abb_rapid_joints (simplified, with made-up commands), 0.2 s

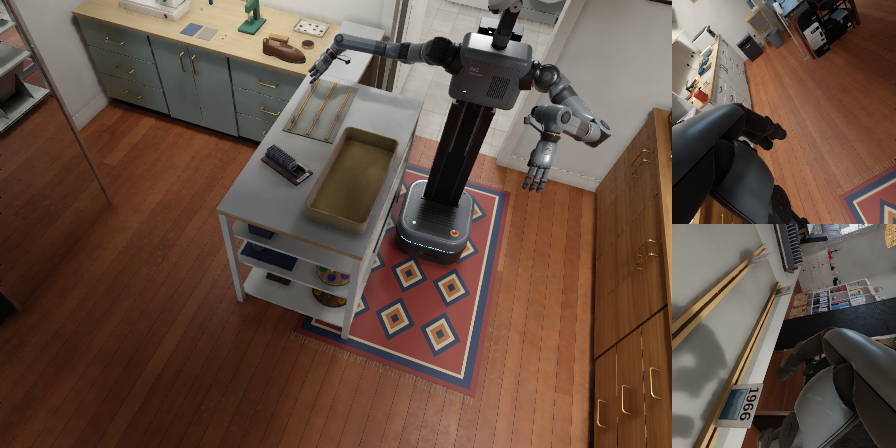R joints -46 31 75 67 96 -56 -105, -82 -826 90, 1 -58 -81, 99 -12 10, 35, tips 16 11 124, 27 82 125, 6 43 75, -13 40 66. L joints 45 60 -23 124 54 -96 52, 570 207 380, 0 0 -100, -100 0 0, 96, tips 17 13 122, 29 -106 123, 6 -107 125, -18 -107 121. Torso joints 734. Base. Camera 1910 -186 1583, -59 -13 -79, -29 96 6
T_ROB_R: MoveAbsJ [-45.9,30.6,75.2,66.9,95.6,-56.1,-105.2], v10, fine, tool0;
T_ROB_R: g_MoveTo 34.9;
T_ROB_R: Set_thumb [16.3,11.1,123.5];
T_ROB_R: Set_index [26.7,81.6,125.1];
T_ROB_R: Set_middle [5.6,43.4,75.1];
T_ROB_R: Set_ring [-13.1,40.1,66.4];
T_ROB_L: MoveAbsJ [44.6,60.2,-23.2,123.7,54.3,-96.4,52.5], v10, fine, tool0;
T_ROB_L: g_MoveTo 96.0;
T_ROB_L: Set_thumb [16.9,12.7,122.0];
T_ROB_L: Set_index [29.1,-106.0,123.5];
T_ROB_L: Set_middle [5.6,-106.9,124.6];
T_ROB_L: Set_ring [-18.0,-107.0,121.0];
Set_torso [734.1];
Set_base [0.0,0.0,0.0];

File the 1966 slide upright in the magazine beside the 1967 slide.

T_ROB_R: MoveAbsJ [-45.7,30.9,75.3,65.9,95.8,-56.3,-106.0], v20, fine, tool0;
T_ROB_R: g_MoveTo 35.4;
T_ROB_R: Set_thumb [16.2,10.4,123.5];
T_ROB_R: Set_index [26.4,81.8,125.1];
T_ROB_R: Set_middle [5.6,43.4,74.3];
T_ROB_R: Set_ring [-13.1,40.1,66.5];
